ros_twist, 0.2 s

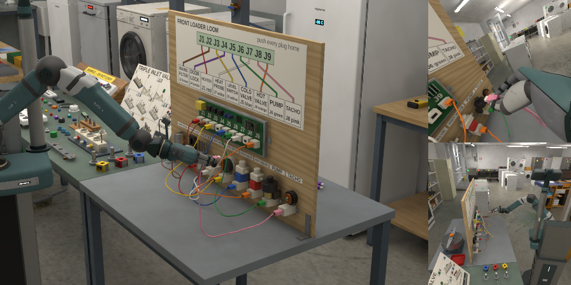R 375 686 244, -19 90 -39, 98 20 0, 5, tips 17 32 124, 17 59 125, 6 45 62. Base. Camera 2251 47 995, -89 31 -33, 33 94 -1

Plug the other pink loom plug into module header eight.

twist: {linear: {x: 0.000, y: 0.000, z: 0.000}, angular: {x: 0.00, y: 0.00, z: 0.00}}
gripper: {position: 0.000}
thumb: {thumb_x: 0.000, thumb_y: 0.000, thumb_z: 0.000}
index: {index_x: 0.000, index_y: 0.000, index_z: 0.000}
middle: {middle_x: 0.000, middle_y: 0.000, middle_z: 0.000}
cmd_vel: {linear: {x: -0.245, y: 0.002}, angular: {z: -0.11}}
